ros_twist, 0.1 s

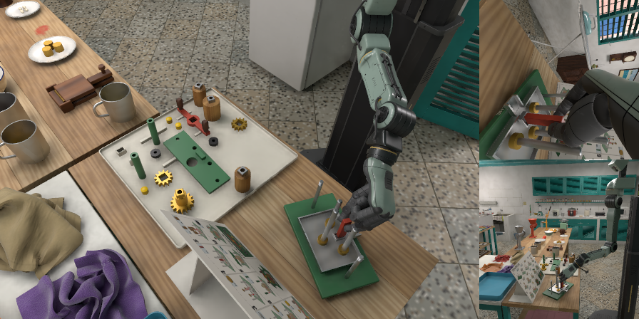R 458 336 100, 62 -19 -76, 34 94 5, 0, tips 21 43 149, 22 69 150, 8 54 76, -13 52 67. Base. Camera 885 490 823, -36 -50 -79, -81 58 0

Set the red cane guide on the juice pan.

twist: {linear: {x: 0.000, y: 0.000, z: 0.000}, angular: {x: 0.00, y: 0.02, z: -0.04}}
gripper: {position: 0.000}
thumb: {thumb_x: 0.000, thumb_y: 0.000, thumb_z: 0.000}
index: {index_x: 0.000, index_y: 0.000, index_z: 0.000}
middle: {middle_x: 0.000, middle_y: 0.000, middle_z: 0.000}
ring: {ring_x: 0.000, ring_y: 0.000, ring_z: 0.000}
cmd_vel: {linear: {x: 0.000, y: 0.000}, angular: {z: 0.00}}
